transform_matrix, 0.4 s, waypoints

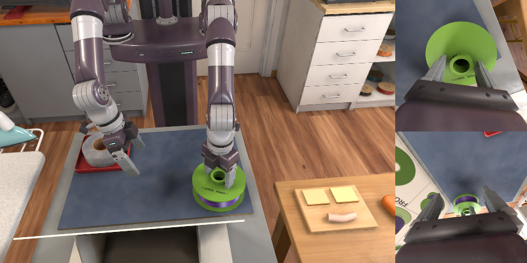R 581 -99 156, 4 31 -95, -100 9 -1, 94. L 605 132 76, 0 0 -100, 75 66 1, 68. Base. Camera 1146 38 755, -74 5 -67, 8 100 -2
right matrix: -0.082 -0.996 0.037 0.581 -0.946 0.090 0.312 -0.099 -0.314 -0.010 -0.949 0.156; gripper: 0.094
left matrix: -0.658 0.753 0.004 0.605 0.753 0.658 0.004 0.132 0.000 0.005 -1.000 0.076; gripper: 0.068
base: 0.000 0.000 0.000

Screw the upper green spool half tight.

right matrix: -0.083 -0.996 0.038 0.581 -0.947 0.090 0.309 -0.099 -0.311 -0.010 -0.950 0.155
left matrix: -0.654 0.756 0.004 0.604 0.756 0.654 0.005 0.132 0.001 0.006 -1.000 0.075; gripper: 0.039
base: 0.000 0.001 0.000
